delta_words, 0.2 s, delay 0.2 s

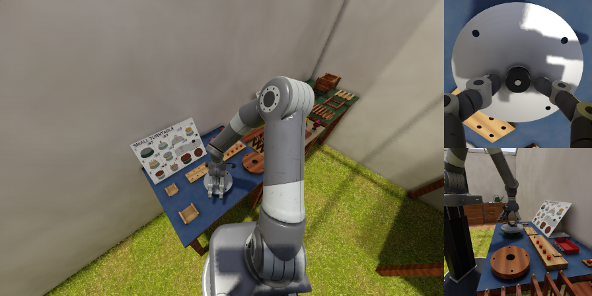R -25 802 457, 0 100 0, -9 0 -100, 40, tips 0 -33 176, 30 125 157, 0 30 178, -30 124 157. Base. Camera 1703, 0 75 66, 100 0 0

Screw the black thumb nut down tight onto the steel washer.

R right 0 tipaway 0 close 19t500511499i500499501m500485497r500499501 B500500500
